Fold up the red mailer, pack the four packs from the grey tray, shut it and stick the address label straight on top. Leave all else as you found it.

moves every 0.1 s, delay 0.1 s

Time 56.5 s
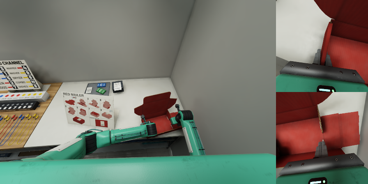C549 R572696335494598521596500528000e583656233 L513710332485591540595502532011e434643285 E498549

R510494456487500496500
R511515461488500497500
R506527483
R499528505497500499500
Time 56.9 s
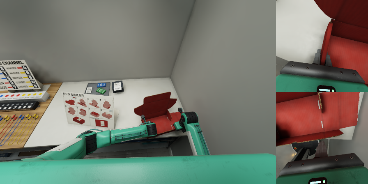C549 R576693317499600501596500528000e586654226 L512710332485591540595502532011e434643285 E498549

R496517514
R497504512
R498499509
R498499507
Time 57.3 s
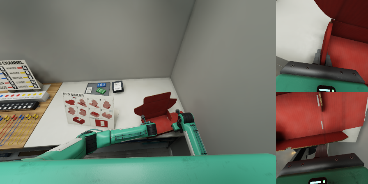C549 R575699320500600500596500528000e586655229 L513711331485591539595502532011e434643285 E498549

L496514502
hold
hold
hold
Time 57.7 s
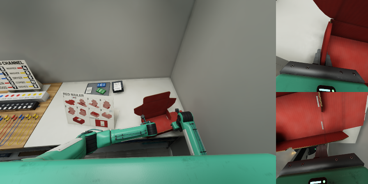C549 R575699322500600500596500528000e585655231 L512711332484591539594502533011e434643285 E498549

hold
hold
L496516502e504500500
L496517502
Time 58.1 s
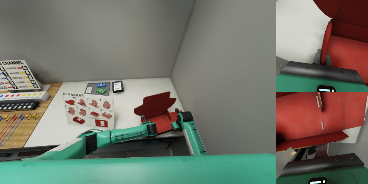C549 R575699322500600500596500528000e585655231 L512711332484591539594502533011e434643286 E498549

L496517502
hold
R500500502
hold
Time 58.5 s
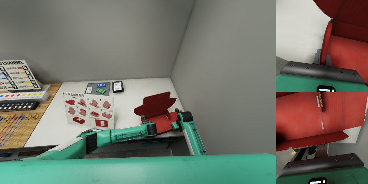C549 R575699322500600500596500528000e585655231 L513711332484591539594502533011e434643286 E498549

hold
hold
R500500502
hold
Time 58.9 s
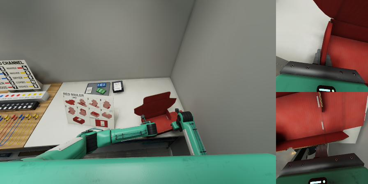C549 R575699322500600500596500528000e585655231 L513711332484591539594502533011e435643286 E498549

L495515502503500504490
L494511501503500507500
L494508501502500508500
L494507501
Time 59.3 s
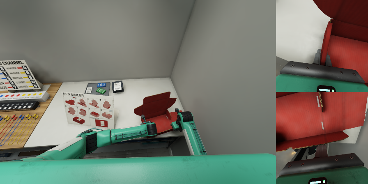C549 R574699322500600500596500528000e585655231 L512711331484591539595503532010e434643286 E498549

hold
hold
L494507501502498508507
hold
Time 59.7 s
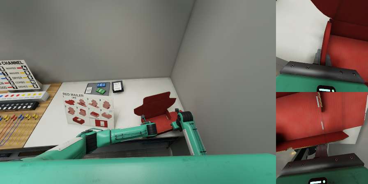C549 R574699322500600500596500528000e585655230 L512711331483591539595504531010e434643285 E498549

L494508501502498507500
hold
L494509501
L494513501
L494516501
L494517501
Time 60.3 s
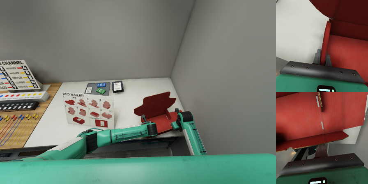C549 R574699322500600500596500528000e585655231 L512711331483591539595505531011e435643286 E498549

hold
hold
hold
hold
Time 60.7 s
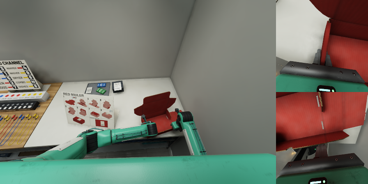C549 R575699322500600500596500528000e585655231 L512711332483591539595505531011e435643286 E498549

hold
R517503503500498500500 L496508501
R530505506500496500500 L497501501
R516503503 L491500501
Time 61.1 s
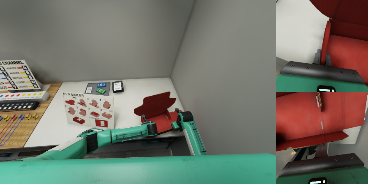C549 R577700322500600500596500529000e587655231 L513711332483591539595505531011e435643286 E498549

R491500498 L482500500502499505500e492498502
R473499494 L469501498502500504500e480497502
R463499493500501500500 L461502498501501504500e472496500
R461499494500502500500 L458502499501502504500
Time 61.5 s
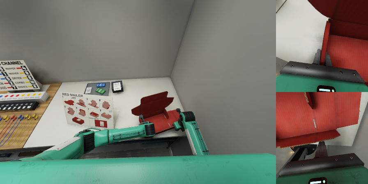C549 R574701321500600500595500531000e584655229 L504710331481590540595506532012e425642285 E498549

R462500495500502500500 L459502499501502504500
R463500495500502500500e474504498 L461503499501502504500
R463500494500502500500 L461503499501502504500
R462500494500502500500 L459503499501502504500e468491497
